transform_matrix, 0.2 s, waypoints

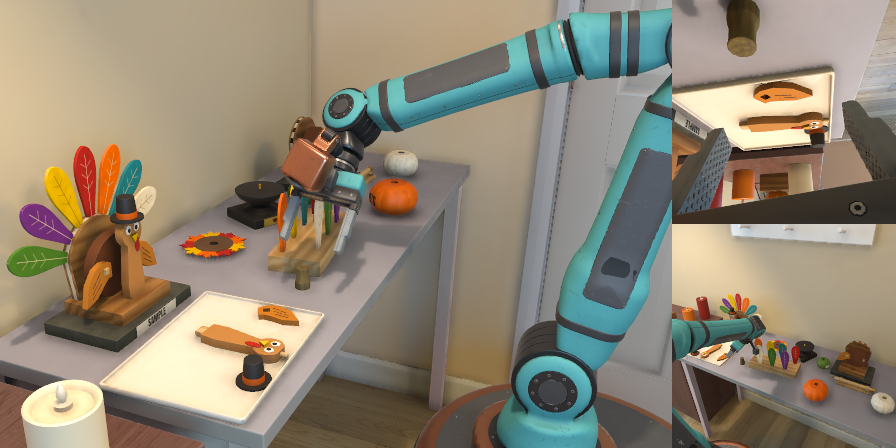R 470 134 101, 9 64 -77, -99 3 -10, 84. Base. Camera 109 1137 556, 28 -88 -37, -95 -31 2
matrix: 0.043 -0.995 0.095 0.470 -0.771 0.027 0.636 0.134 -0.635 -0.101 -0.766 0.101; gripper: 0.084
base: 0.000 0.000 0.000

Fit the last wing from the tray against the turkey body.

matrix: -0.110 -0.983 0.148 0.477 -0.658 0.184 0.730 0.191 -0.745 -0.017 -0.667 0.061
